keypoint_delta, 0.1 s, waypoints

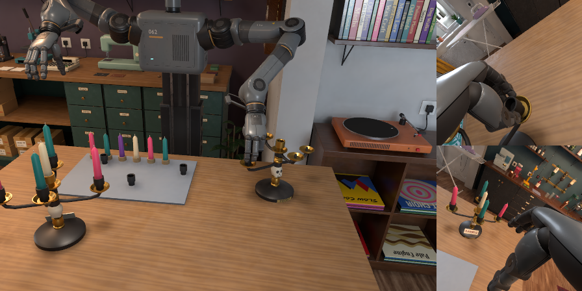R -534 302 1109, 11 98 -16, -18 -14 -97, 96, tips 17 -13 122, 29 106 123, 6 107 125, -18 107 121. L 118 518 986, -2 100 0, -6 0 100, 24, tips 16 -23 124, 25 -64 126, 6 -62 125, -14 -43 56. Camera 1557, 2 44 90, 100 -3 0

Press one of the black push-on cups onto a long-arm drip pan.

R500500500 L489480509502500507503500498t500502499i500496499m500496500r500500501
